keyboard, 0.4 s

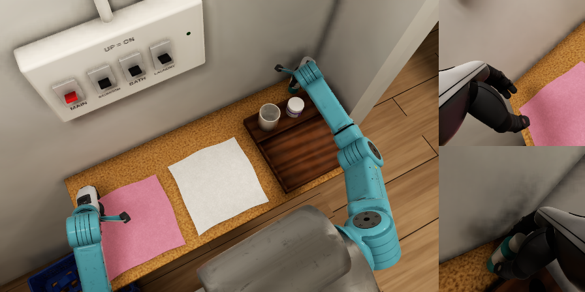R 270 1137 748, -18 98 11, 54 1 84, 49, tips 15 15 124, 21 79 125, 4 79 125. L -330 1050 267, 0 100 0, 46 0 -89, 46, tips 15 -16 125, 21 -78 125, 4 -77 125. Base. Camera 1214, 0 92 40, 100 0 0

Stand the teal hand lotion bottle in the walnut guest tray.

R> x8 thumb 0 2 1 index 0 -2 1 middle 0 -2 0
